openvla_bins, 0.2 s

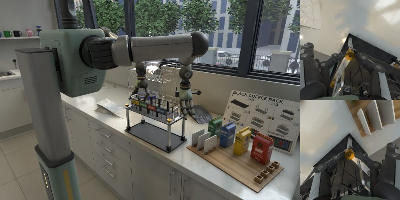R 204 71 1130, 2 94 35, 17 34 -93, 22, tips 0 -22 144, 23 92 138, 0 18 146, -23 92 138. L -56 -9 1362, 2 94 34, 93 11 -35, 22, tips 0 21 145, 23 -92 138, 0 -19 146, -23 -89 140. Base. Camera 661, -2 -94 -34

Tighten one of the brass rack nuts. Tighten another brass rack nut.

128 128 128 126 46 99 50 128 126 128 128 128 128 128 130 128 128 127 129 127 128 128 128 47 99 48 128 130 128 128 128 128 128 127 128 128 127 127 128 128 128
